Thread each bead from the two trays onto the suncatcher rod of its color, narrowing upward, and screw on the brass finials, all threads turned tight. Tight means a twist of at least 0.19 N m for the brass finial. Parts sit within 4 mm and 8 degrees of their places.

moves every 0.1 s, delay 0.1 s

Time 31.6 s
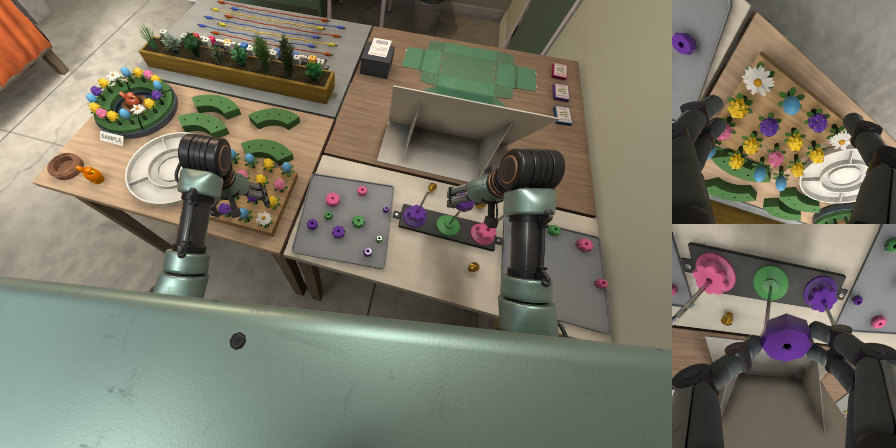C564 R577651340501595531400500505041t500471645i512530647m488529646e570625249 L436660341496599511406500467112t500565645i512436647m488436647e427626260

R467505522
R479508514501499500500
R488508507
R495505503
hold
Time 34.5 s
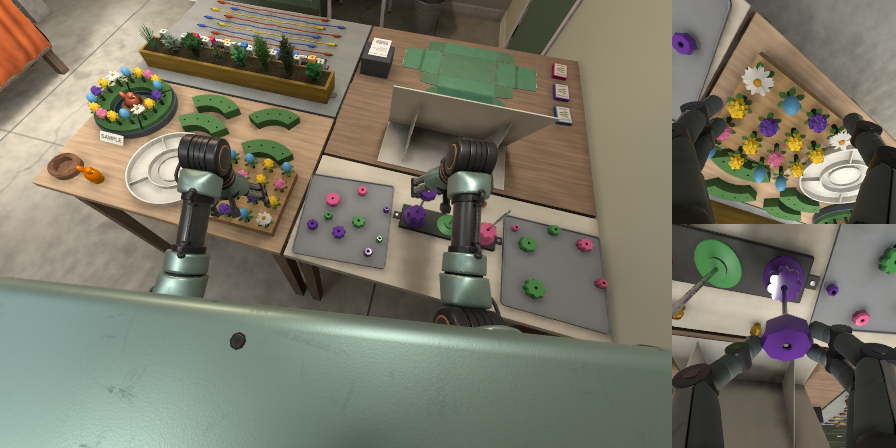C564 R561662352501595531400500504041t500471645i512530647m488529646e551624257 L436660341496599511406500467112t500565645i512436647m488436647e427626260

R500532499
R500532499
R500530499
R500527499
R500520499
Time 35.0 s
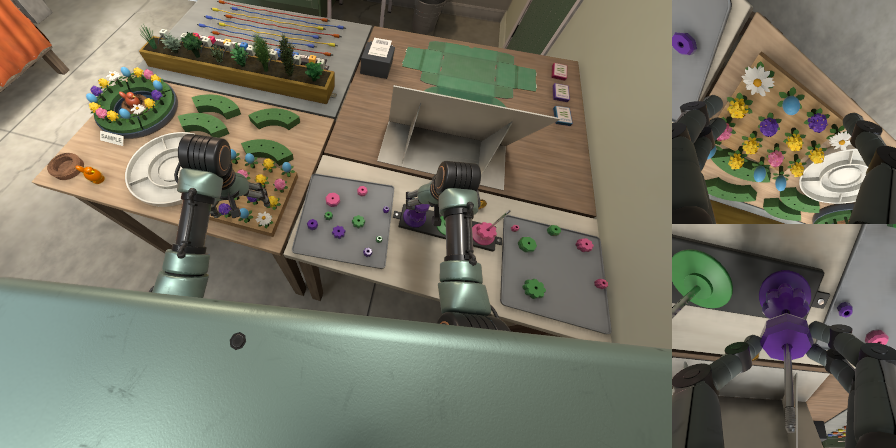C564 R561678352501595530400500504041t500471645i512530647m488529646e552624255 L436660341496599511406500467112t500565645i512436647m488436647e427626260

R500512498
R500504499
R500501499
hold
hold
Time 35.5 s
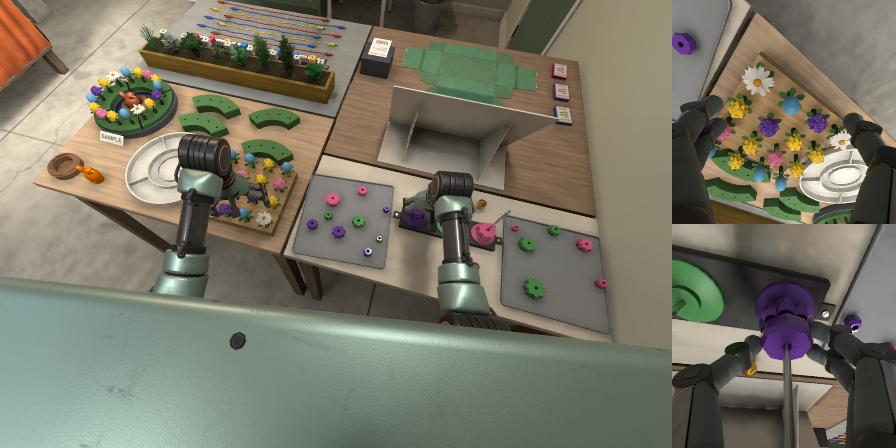C564 R561685352501595531400500504041t500471645i512530647m488529646e553624255 L436660341496599511406500467112t500565645i512436647m488436647e427626260

Rt500506499i500494499m500496499
R501500499t500499500i500499500m500499500
Rt500499500i500502500m500502500
Rt500498500i500503500m500503500
R500498499t500497500i500504500m500504500
R500496498t500491500i500508500m500508500
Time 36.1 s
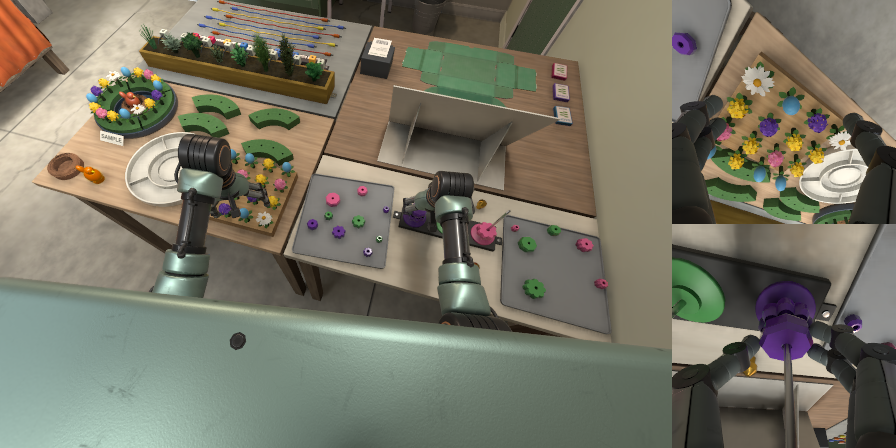C564 R561685352501595531400500504045t500469646i512532647m488530646e553624255 L436660341496599511406500467112t500565645i512436647m488436647e427626260

R502491493t500484500i500515500m500515500
R505486486i500512500
R511479476500501500500
R518474466
R527473458500501500500
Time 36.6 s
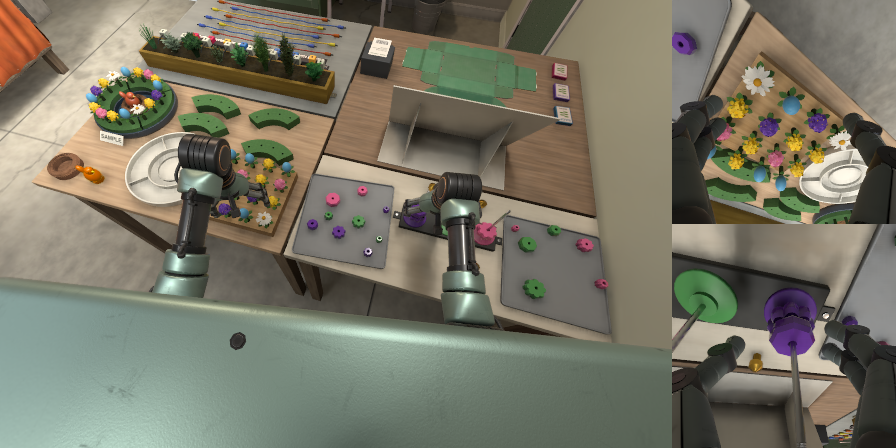C564 R563679346501595531400500504075t500453646i512546647m488545646e554626249 L436660341496599511406500467112t500565645i512436647m488436647e427626260

R535477456500502500500
R543484456500502500500
R547492460500502500500
R551500463499503500500
R553506465499504500500
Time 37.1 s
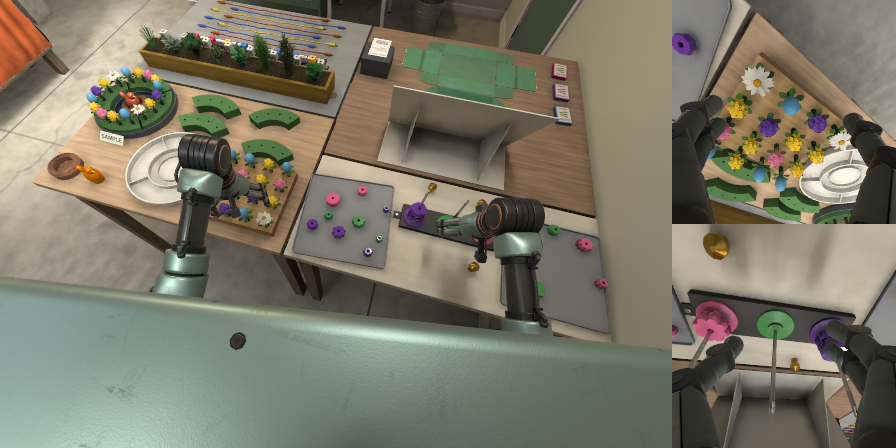C564 R582669324503595531400500508077t500453646i512546647m488546646e577625227 L436660342496599511406500467112t500565645i512436647m488436647e427626260

R554510469500504500500
R554513472500503500500
R554516474500504500500
R554517475500505500500
R553517475500506500500
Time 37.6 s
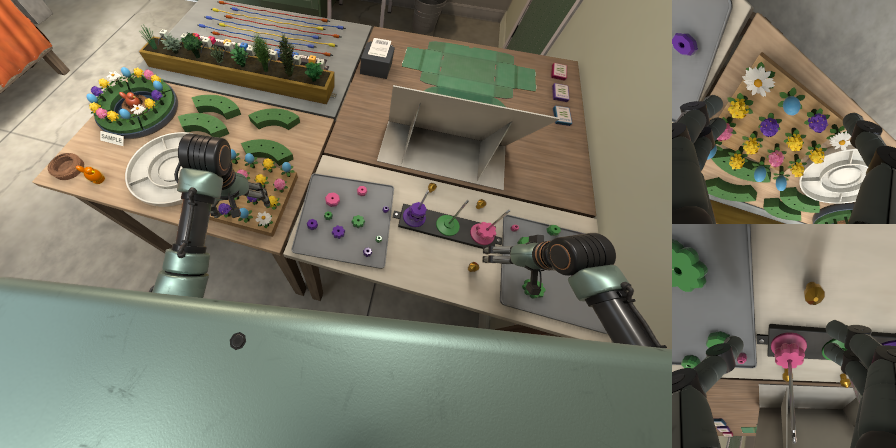C564 R611676308504595530401500515077t500453646i512546647m488546646e611603213 L436660342496599511406500467112t500565645i512436647m488436647e426626260

R550517475500507499500
R541518478500506499500
R530517483500504499500
R519514488
R510509493500501500500
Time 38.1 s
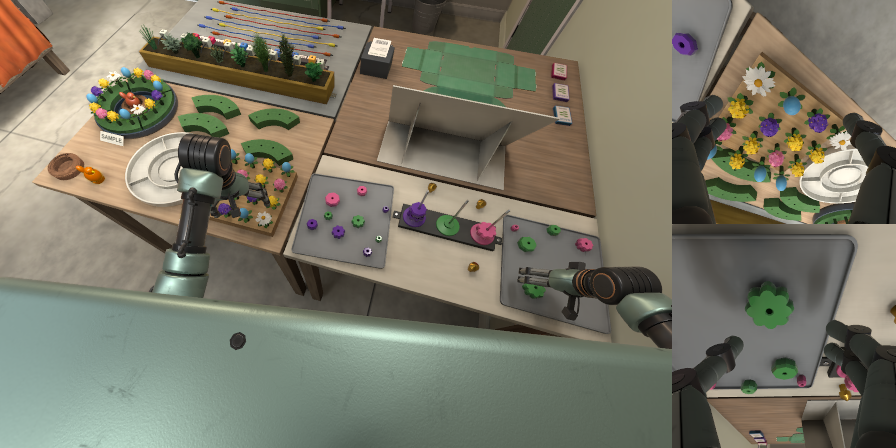C564 R635686296508595529403500525077t500453646i512546647m488546646e619591210 L436660342496599511406500467112t500565645i512436647m488436647e426626260

R504504496
hold
R499499499
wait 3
R498498500
hold
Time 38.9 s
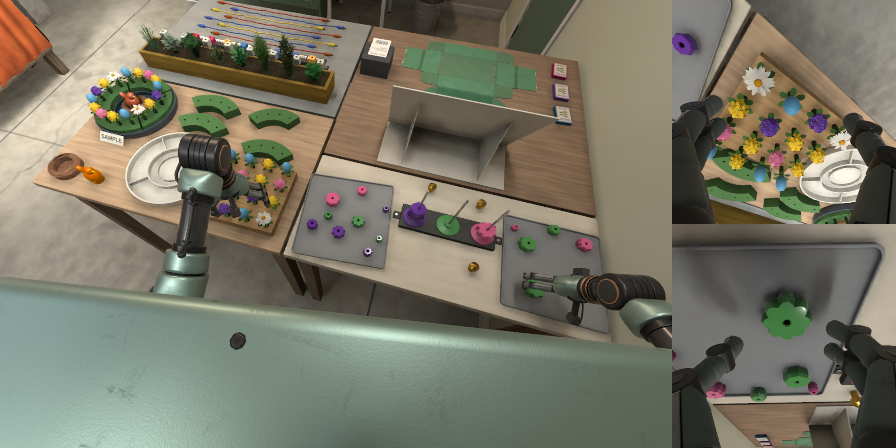C564 R638688294508595529403500526077t500453646i512546647m488546646e619592210 L436660342496599511406500467112t500565645i512436647m488436647e426626260

hold
hold
R499508499501500500500t500505500i500495500m500495500
R499517499
R499519499m500495500
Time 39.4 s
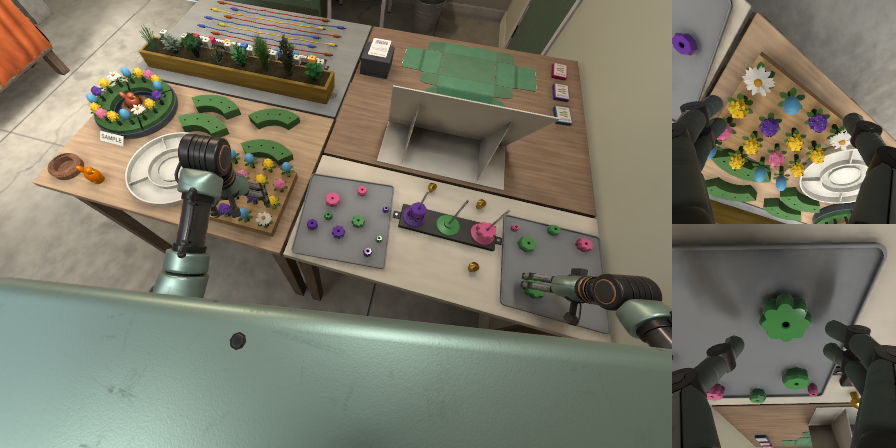C564 R637691294508595529403500526073t500455646i512544647m488544646e618594210 L436660342496599511406500467112t500565645i512436647m488436647e426626260

R499514499t500504500i500495500m500495500
R499509499t500504500i500495500m500495500
R499504499t500505500i500495500m500495500
Rt500505500i500495500m500495500
Rt500505500i500495500m500495500
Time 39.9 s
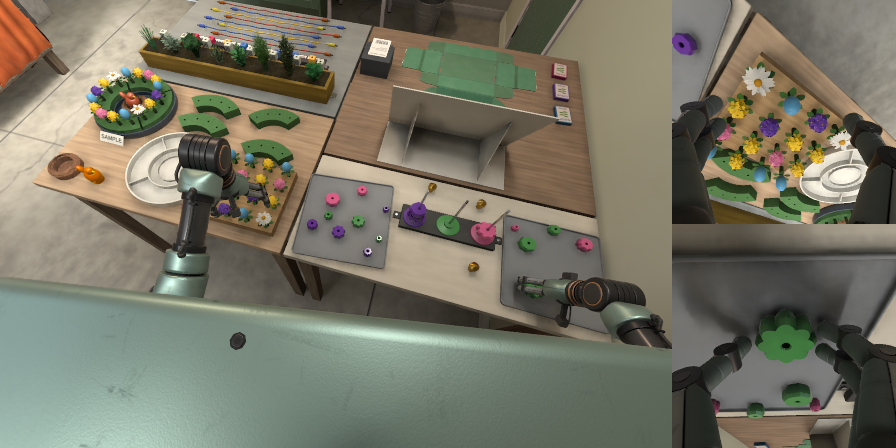C564 R637697294508595530403500526059t500461646i512538647m488537646e613601211 L436660342496599511406500467112t500565645i512436647m488436647e426626260

R499499499500499500500t500505500i500495500m500495500
Rt500505500i500495500m500495500
Rt500500499i500499500m500495500
Rt500503499i500498499m500499500
Rt500508499i500495499m500497500
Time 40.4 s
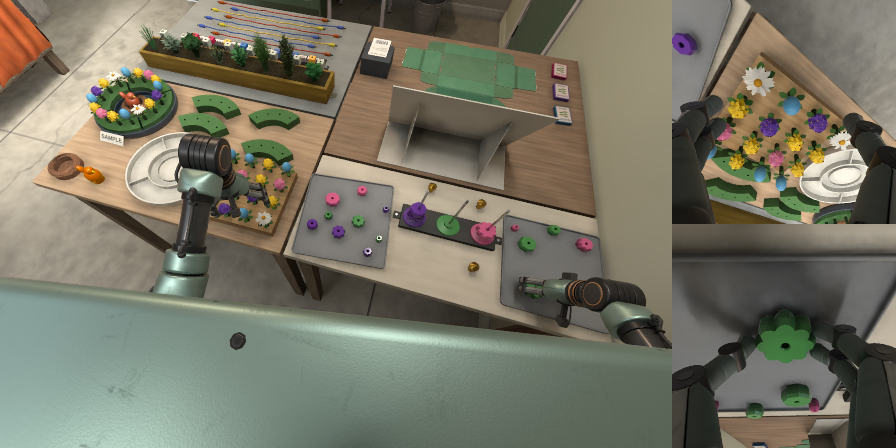C564 R637697294507595530403500525052t500464646i512534647m488532647e613601211 L436660342496599511406500467112t500565645i512436647m488436647e426626260

R500497500t500513498i500492499m500494499
R500492500i500491498m500492498
R498486500t500512497i500489498m500491498
R492477505
R484468512
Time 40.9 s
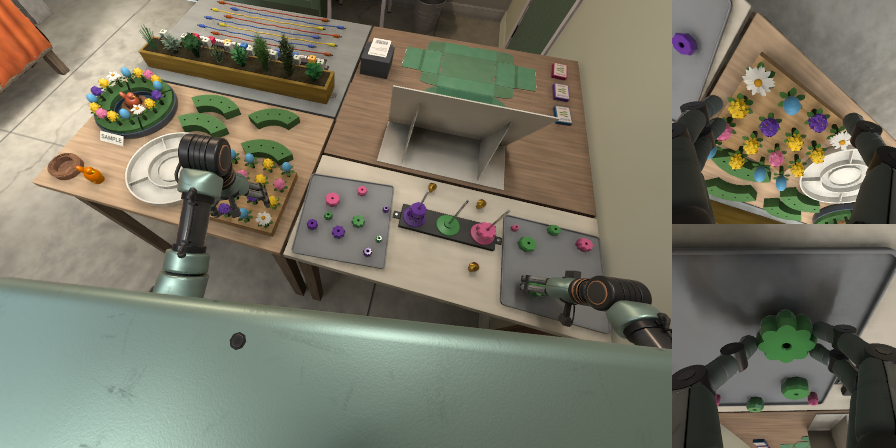C564 R637693295507595530403500525048t500467645i512533647m488532646e614598211 L436660342496599511406500467112t500565645i512436647m488436647e426626260

R476459521t500511498
R470454527
R466454531
R464457532500499500500
R461459535
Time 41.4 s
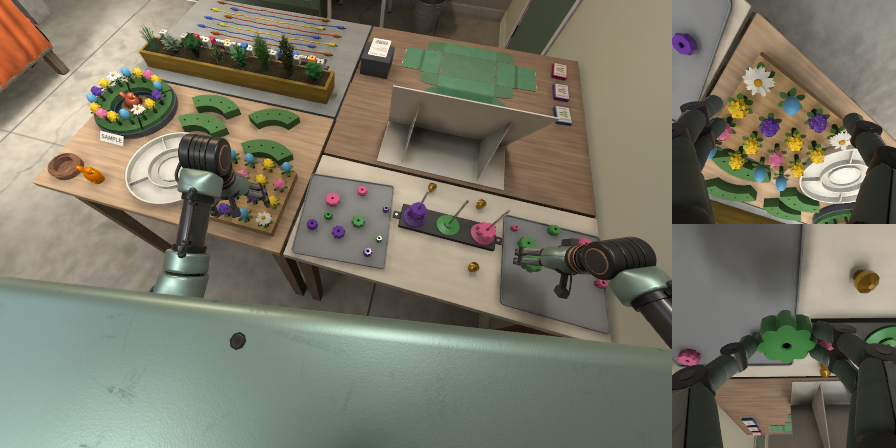C564 R623671308508595530403500525049t500467645i512533647m488532646e620593213 L436660342496599511406500467112t500565645i512436647m488436647e426626260

R461462536
R459464538501499500500
R458469538
R456475539500499500500
R457483537
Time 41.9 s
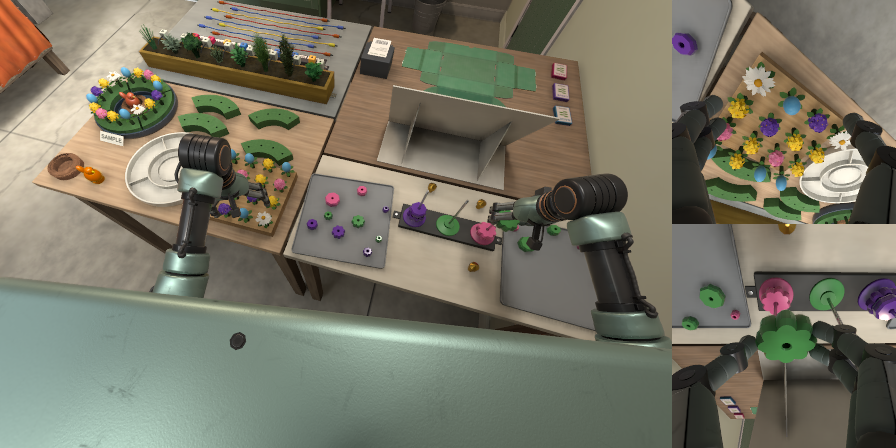C564 R602653329507595531403500523049t500467645i512533647m488532646e603612231 L436660342496599511406500467112t500565645i512436647m488436647e426626260

R463494532
R470503526
R480508516
R488508508500499500500
R495505502
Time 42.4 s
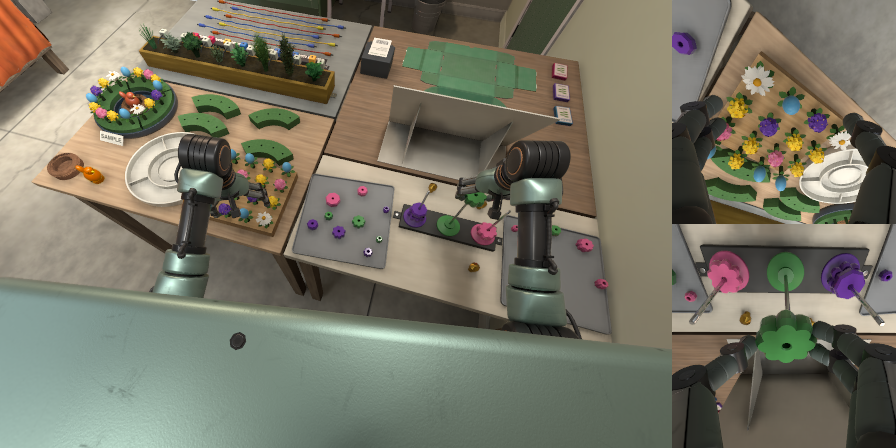C564 R586653343507595530403500523049t500467645i512533647m488532646e577623250 L436660341496599511406500467112t500565645i512436647m488436647e427626260

R499501500
hold
hold
hold
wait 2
R501499498
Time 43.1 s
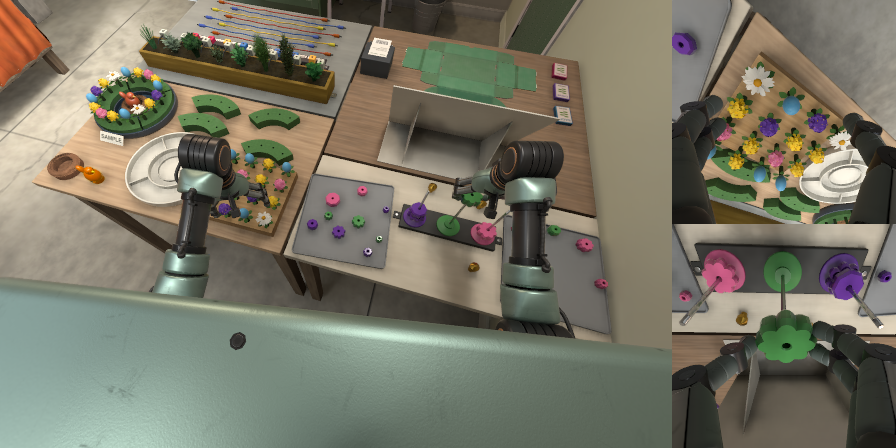C564 R585654344507595530402500522049t500467645i512533647m488532646e575623251 L436660341496599511406500467112t500565645i512436647m488436647e427626260

hold
R501499499
hold
hold
R499501499
R499502499
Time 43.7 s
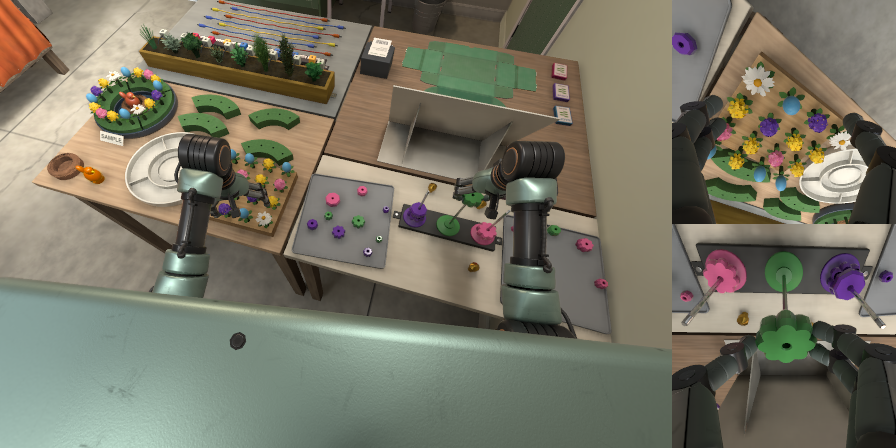C564 R586654344507595530402500522049t500467645i512533647m488532646e576623251 L436660341496599511406500467112t500565645i512436647m488436647e427626260

R499504499
R500505499
R500507499
R500506499
R500504499
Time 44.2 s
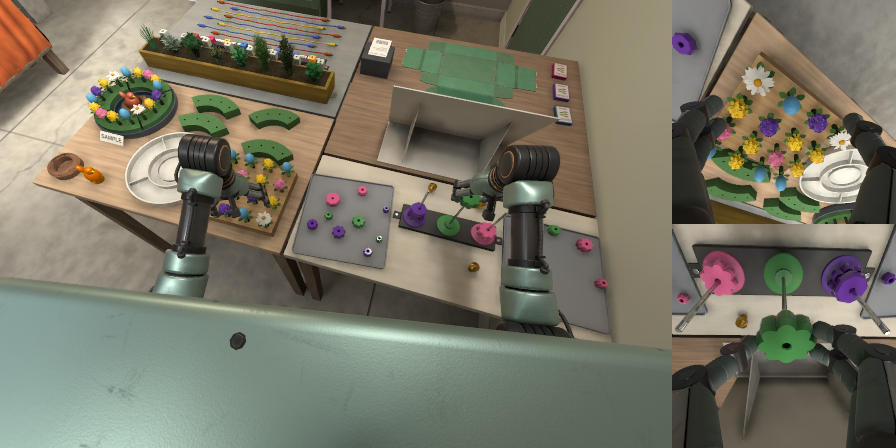C564 R586656344507595530402500522049t500467645i512533647m488532646e575623250 L436660341496599511406500467112t500565645i512436647m488436647e427626260

hold
hold
hold
R500507499
R500516499
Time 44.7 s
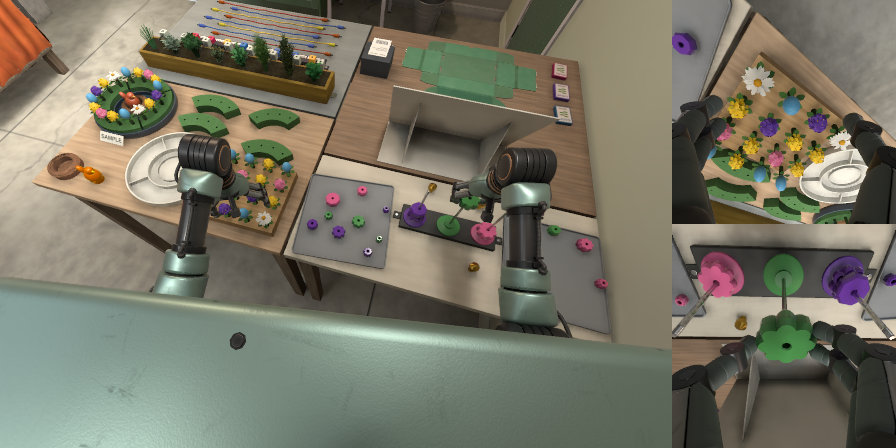C564 R586658344507595530402500522049t500467645i512533647m488532646e575623250 L436660341496599511406500467112t500565645i512436647m488436647e427626260

R500523498
R500527498
R499530499
R499532499
R500531499
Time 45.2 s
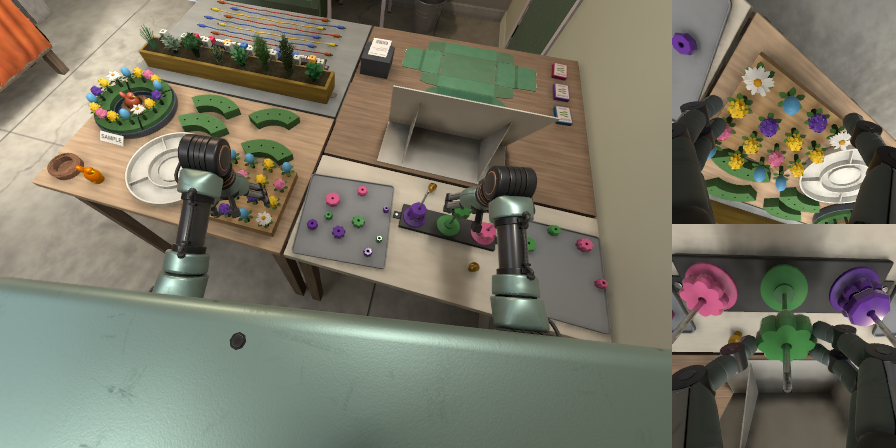C564 R586673344507595530402500522049t500467645i512533647m488532646e572624248 L436660341496599511406500467112t500565645i512436647m488436647e427626260

R500531499
R500528499
R500522499
R499516499
R499510499
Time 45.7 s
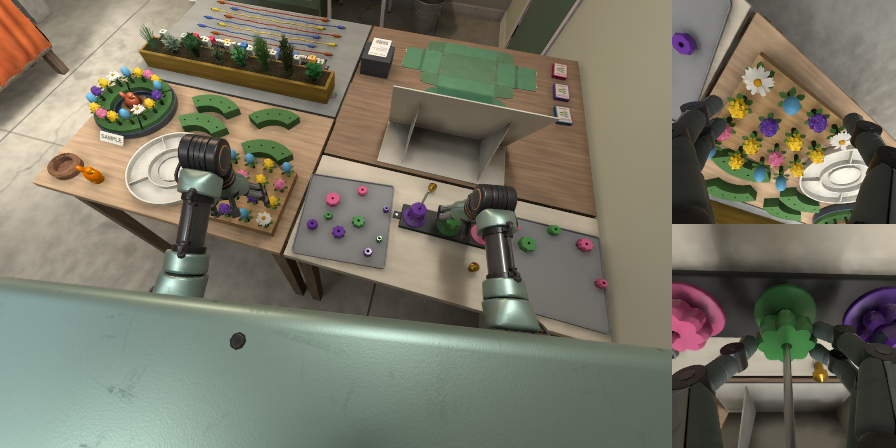C564 R586688344507595530402500522049t500467645i512533647m488532646e570625248 L436660341496599511406500467112t500565645i512436647m488436647e427626260

R500504499
hold
R500499499
hold
R500499499t500508499i500492499m500493499
Rt500503500i500497500m500498500
R500500499t500499500i500501500m500501500
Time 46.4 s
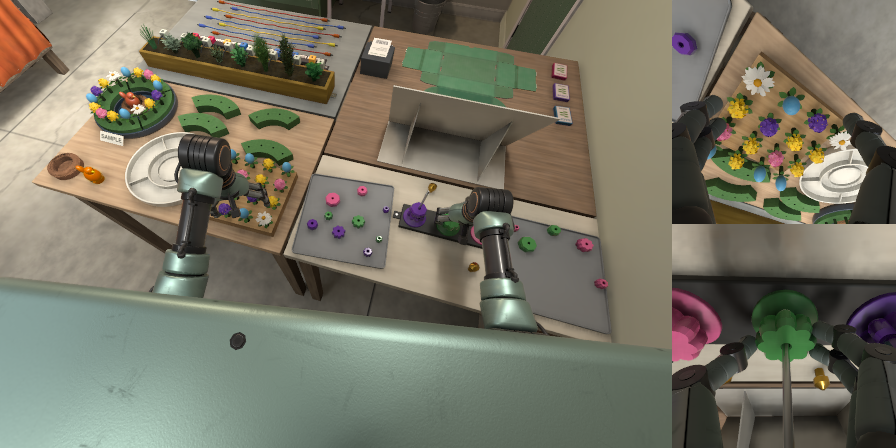C564 R586690344507595530402500522049t500466646i512533647m488532646e570625248 L436660341496599511406500467112t500565645i512436647m488436647e427626260

Rt500498500i500502500m500502500
Rt500497500i500503500m500503500
R500498499t500496500i500504500m500504500
R500495499t500492500i500508500m500509500
R499490495
R500485489500501500500
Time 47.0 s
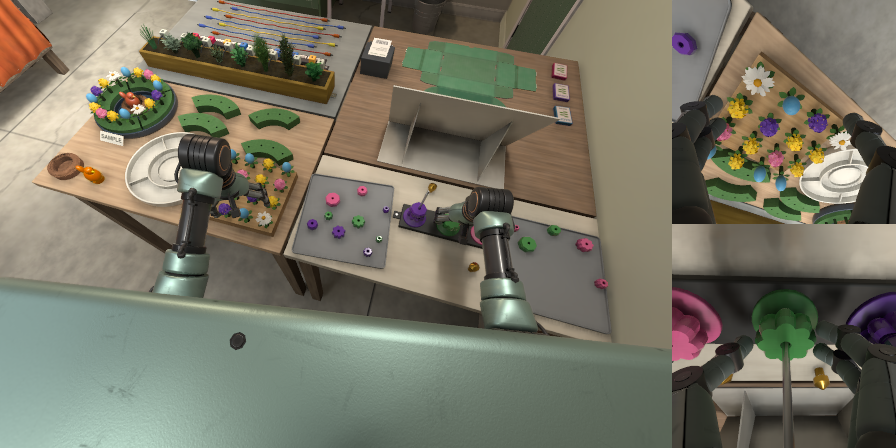C564 R586689344507595530402500522060t500461646i512538647m488537647e570625248 L436660341496599511406500467112t500565645i512436647m488436647e427626260

R505478479
R514473472500502500500
R529476468500503500500
R543482468500504500500
R552492474500504500500
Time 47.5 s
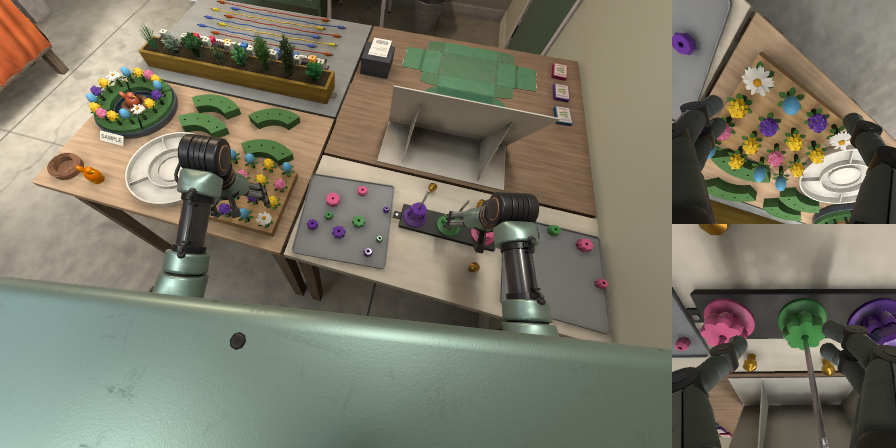C564 R592678333508595530403500525069t500456646i512543647m488542647e579624236 L436660341496599511406500467112t500565645i512436647m488436647e427626260

R557498480500504500500
R559504487500505500500
R559507493500505500500
R556511501500505500500
R551514506500504500500
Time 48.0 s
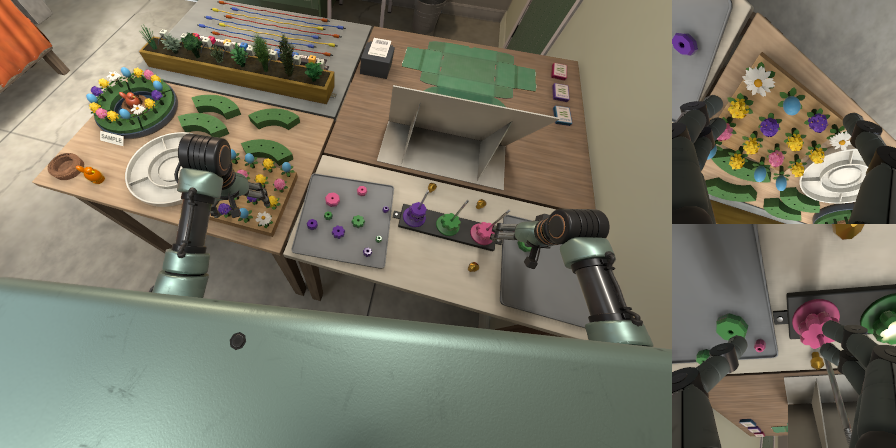C564 R621678323510595529406500533069t500456646i512543647m488542647e603612228 L436660342496599511406500467112t500565645i512436647m488436647e426626260

R541517508500503500500
R530516508500502499500
R519513506
R511509504
hold
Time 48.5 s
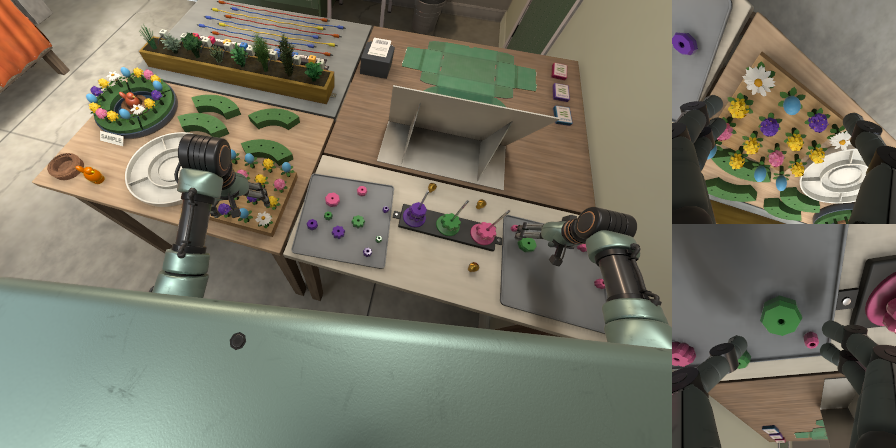C564 R642687327511595528407500538069t500456646i512543647m488542647e606610239 L436660341496599511406500467112t500565645i512436647m488436647e426626260

R501500499
hold
hold
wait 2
R498498500
hold
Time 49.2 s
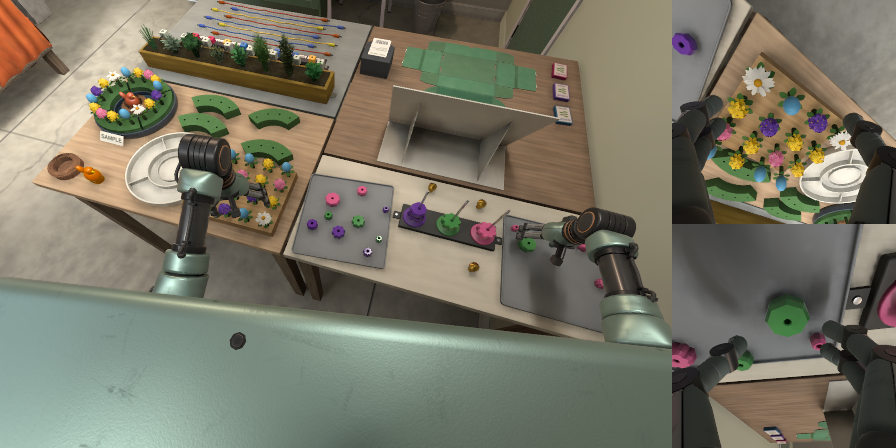C564 R643688327512595528407500538069t500456646i512543647m488542647e605610241 L436660341496599511406500467112t500565645i512436647m488436647e426626260

hold
hold
R498508499t500505500i500495500m500495500
R498517499500501501500
R499518499t500505500i500495500m500495500
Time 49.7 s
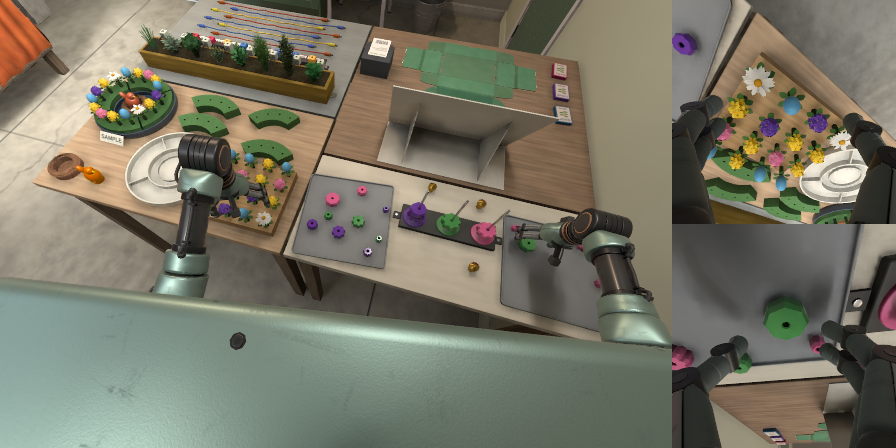C564 R643691328512595528407500538065t500458646i512541647m488540647e605611242 L436660342496599511406500467112t500565645i512436647m488436647e426626260

R499515499t500505500i500495500m500495500
R499509499t500505500i500495500m500495500
R499504498t500505500i500495500m500495500
Rt500505500i500495500m500495500
Rt500505500i500495500m500495500
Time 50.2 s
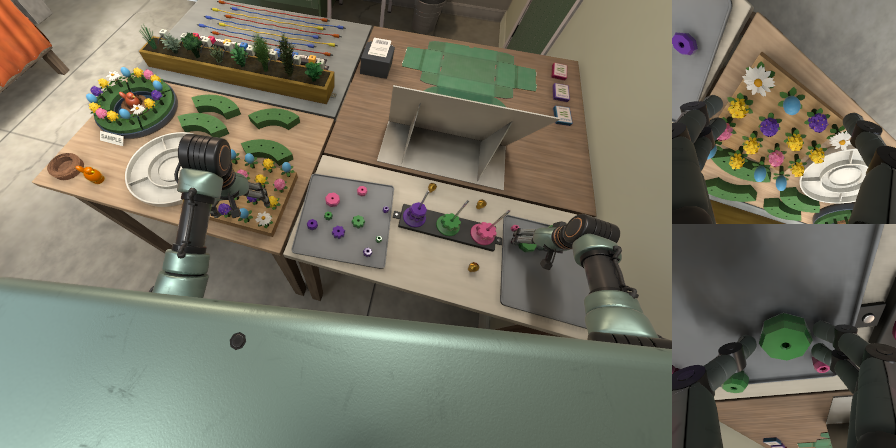C564 R643697327511595528408499538051t500466646i512534647m488533647e602612245 L436660341496599511406500467112t500565645i512436647m488436647e426626260

Rt500506500i500495500m500495500
Rt500506500i500494500m500495500
Rt500501500i500499500m500499500
Rt500505498i500496499m500497499
Rt500509497i500493498m500494498
R500497499t500513496i500491497m500491498
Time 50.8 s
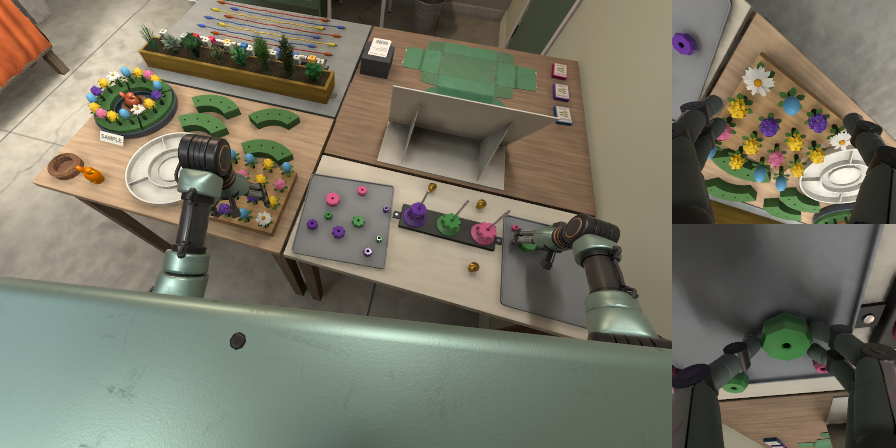C564 R643697327511595528408499538043t500470646i512530647m488529647e602612245 L436660341496599511406500467112t500565645i512436647m488436647e426626260

R499492499t500512497i500491498
R499486499i500490498
R495475497
R489464495
R481452494
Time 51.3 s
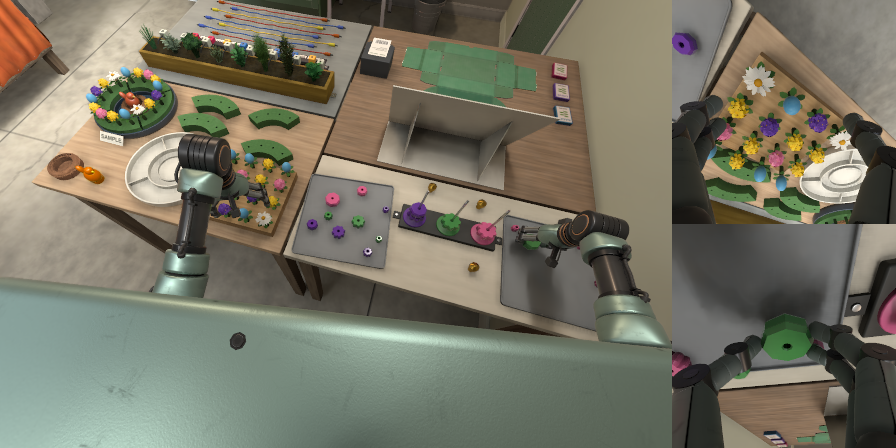C564 R641689327511595528408500538041t500471645i512530647m488529646e604611241 L436660341496599511406500467112t500565645i512436647m488436647e426626260

R474447494
R467444496501499500500
R461447498
R456453502
R452458507
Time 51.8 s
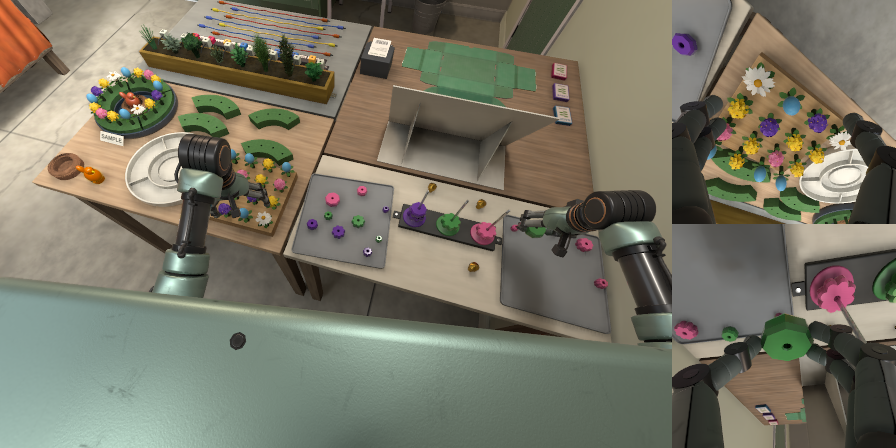C564 R625662326512595529407500538041t500471645i512530647m488529646e612605229 L436660342496599511406500467112t500565645i512436647m488436647e426626260

R449465513
R446472519
R445484524
R449495527499499500500
R457505525
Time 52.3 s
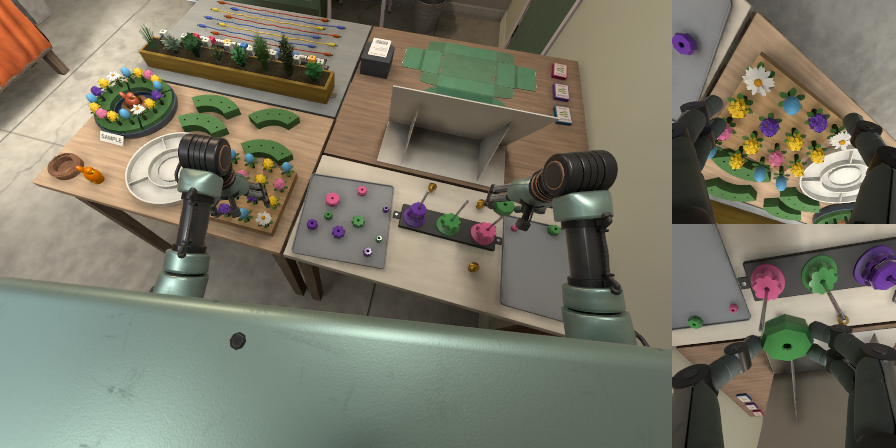C564 R598648335511595529407499538041t500471645i512530647m488529646e595617241 L436660342496599511406500467112t500565645i512436647m488436647e426626260

R468510520
R480511513
R488509507
R495505502
R498501500
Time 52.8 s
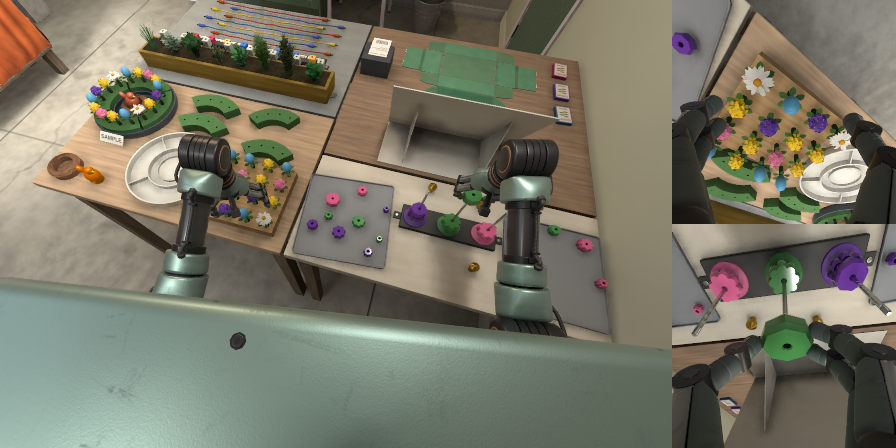C564 R585653344511595528407500537041t500471645i512530647m488529646e573623252 L436660341496599511406500467112t500565645i512436647m488436647e427626260

hold
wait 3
R502499498
hold
R501500499
hold
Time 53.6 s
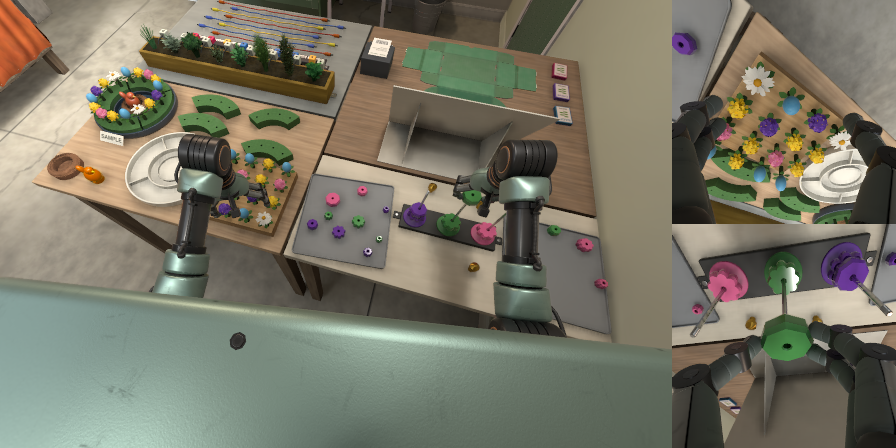C564 R586653344511595528407500537041t500471645i512530647m488529646e573623252 L436660341496599511406500467112t500565645i512436647m488436647e427626260

hold
R499500499
R499501498
R500503498
R500505499
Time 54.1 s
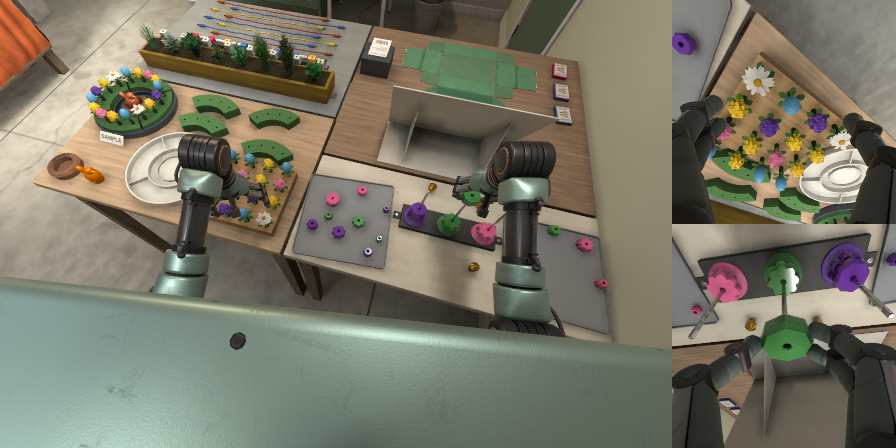C564 R586654344511595528407500537041t500471645i512530647m488529646e572623252 L436660341496599511406500467112t500565645i512436647m488436647e427626260

R500507499
R500506499
R500503499
hold
hold
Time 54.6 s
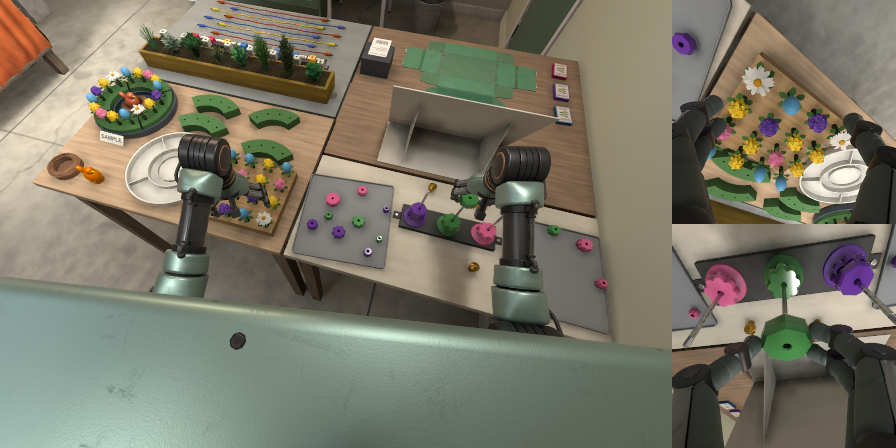C564 R586657344511595528407500537041t500471645i512530647m488529646e572624251 L436660341496599511406500467112t500565645i512436647m488436647e427626260

hold
R500508499
R500518499
R500525499
R499529499
R499532499
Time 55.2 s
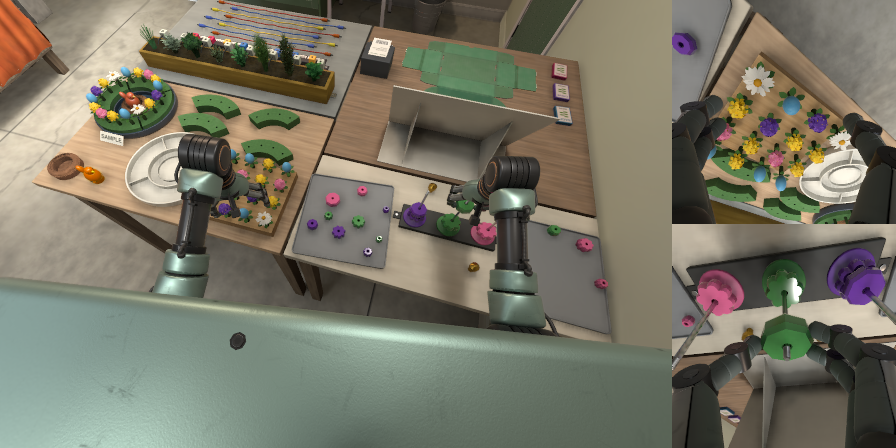C564 R586666344511595528407500537041t500471645i512530647m488529646e571624250 L436660341496599511406500467112t500565645i512436647m488436647e427626260

R500532499
R500530499
R500526498
R500519498
R500512499
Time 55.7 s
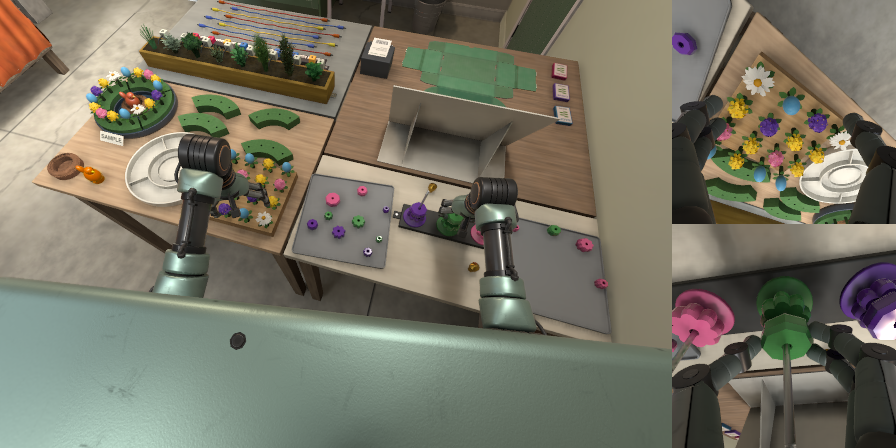C564 R586682344511595528407500537041t500471645i512530647m488529646e569625248 L436660341496599511406500467112t500565645i512436647m488436647e427626260

R499505499
hold
hold
R500500499
Rt500508499i500493499m500494499
Rt500503500i500498500m500498500
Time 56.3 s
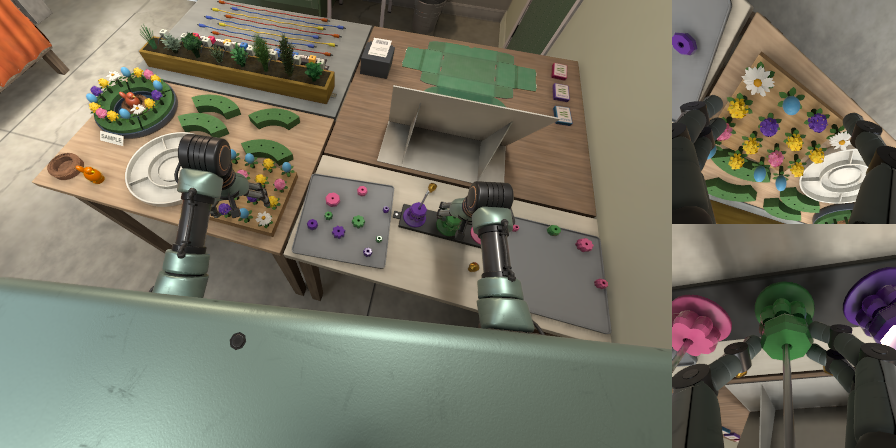C564 R586685344511595529407500537041t500471645i512530647m488529646e568625248 L436660341496599511406500467112t500565645i512436647m488436647e427626260

Rt500499500i500501500m500501500
R500501499t500498500i500502500m500502500
Rt500497500i500503500m500504500
R500498499t500496500i500504500m500504500
R500495499t500494500i500505500m500506500
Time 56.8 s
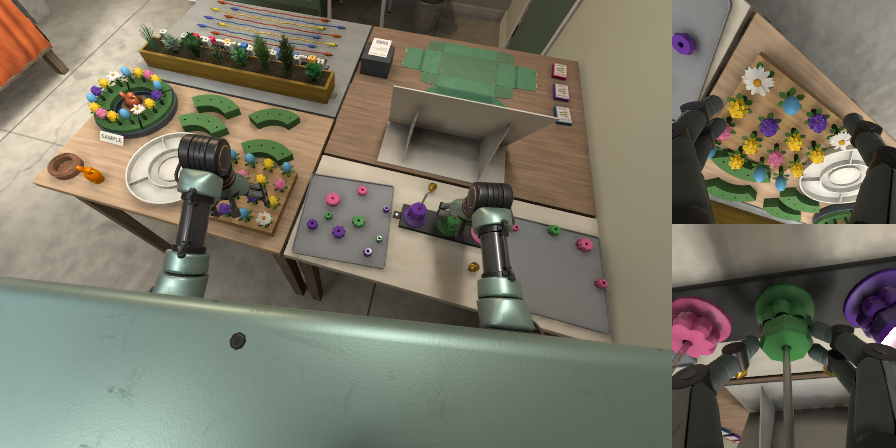C564 R586685344511595528407500537047t500468646i512532647m488531646e568625248 L436660341496599511406500467112t500565645i512436647m488436647e427626260

R499489494m500504500
R498482488500499500500i500502500
R499473476500496500500t500499500
R502466464500494500500
R508464454500491500500
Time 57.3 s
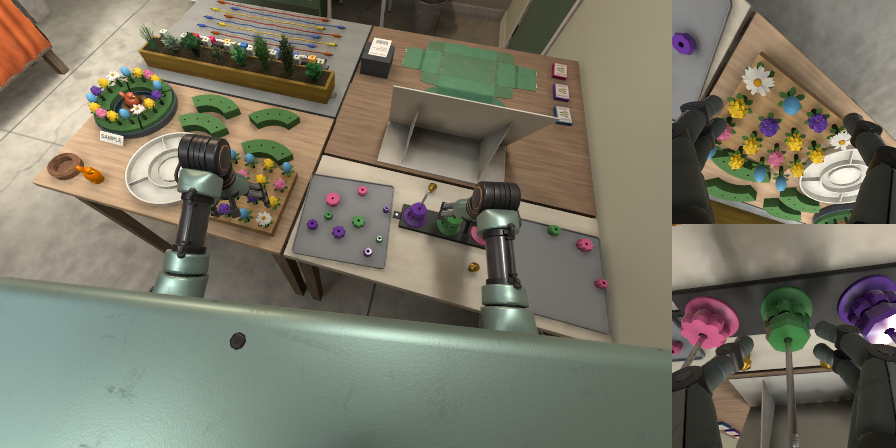C564 R585678338510595529406500535057t500462646i512536647m488536646e570626242 L436660341496599511406500467112t500565645i512436647m488436647e427626260

R513467450500489500500
R514474453500487500500
R512481463500488500500
R508487474499492500500
R504492483499496500500
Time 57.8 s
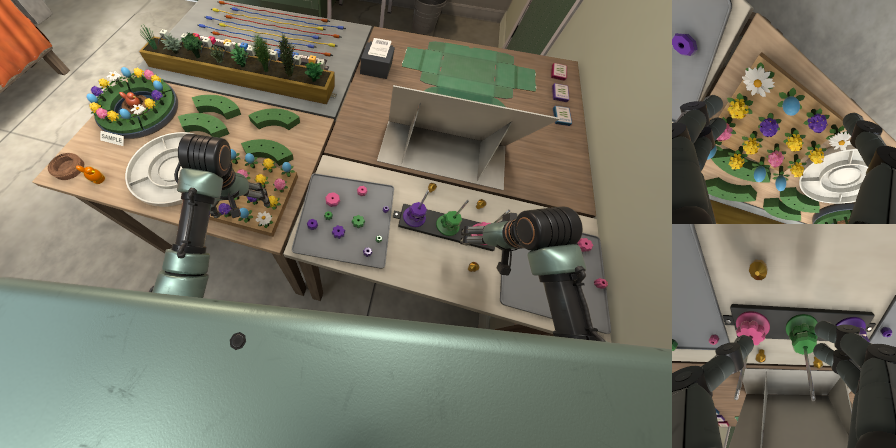C564 R590663316505595531401500515057t500462646i512536647m488536646e593618219 L436660342496599511406500467112t500565645i512436647m488436647e426626261

R501496492
hold
hold
hold
hold
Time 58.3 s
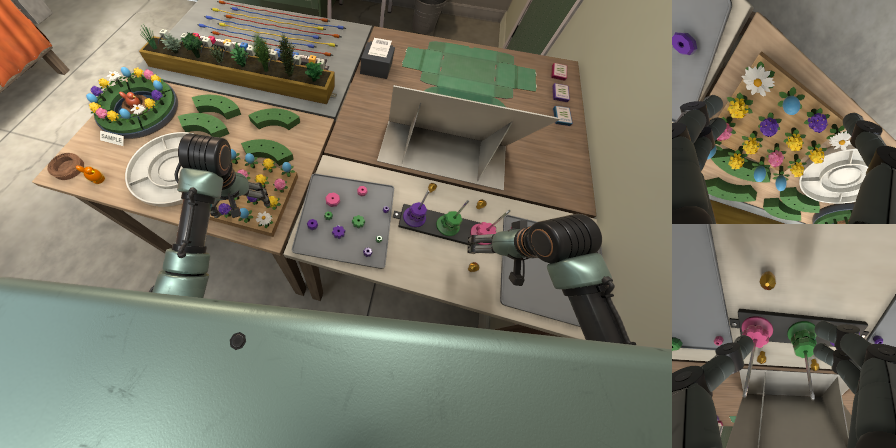C564 R591661311504595530401500512057t500462646i512536647m488536646e600613215 L436660342496599511406500467112t500565645i512436647m488436647e427626260

B499498494
B498496482
B496492469
B495489457
B493486447
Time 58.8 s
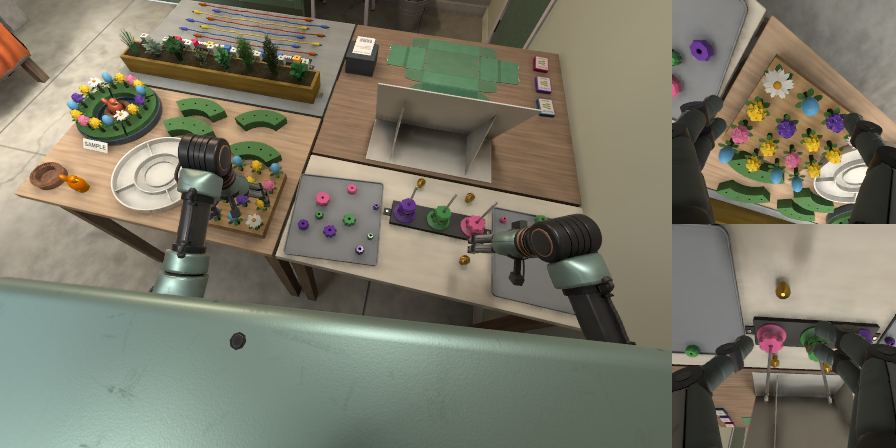C564 R592660311504595530401501512057t500462646i512536647m488536646e600613217 L437661341496599511406500467112t500565645i512436647m488436647e426626259

B492485438
B491483430
B490482426
B489481423
B489481423
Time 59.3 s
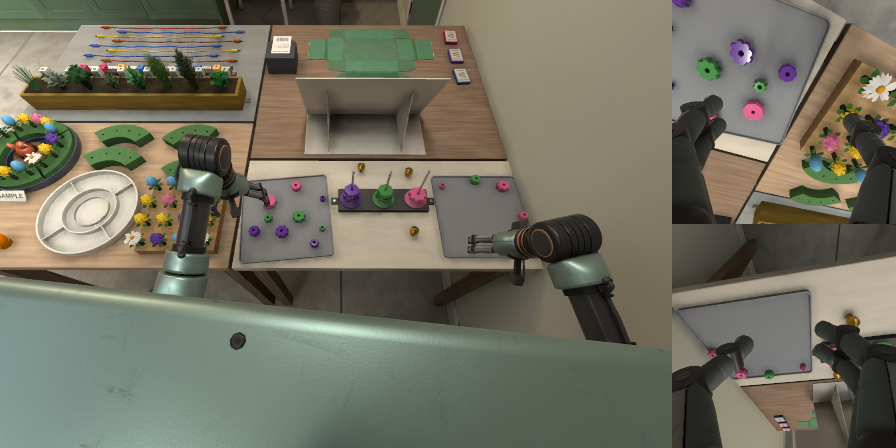C564 R591661311504595530401500512057t500462646i512536647m488536646e599613218 L436660341496599511406500467112t500565645i512436647m488436647e425626258

B490481423
B491482426
B492484434
B492486441
B493488452
